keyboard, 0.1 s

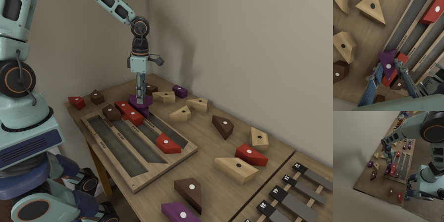R -120 425 722, -8 100 -5, -8 -6 -100, 39. Base. Camera 537, -1 57 82, 100 3 0

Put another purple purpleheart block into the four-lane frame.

> d12 s12 k1 e9 x9
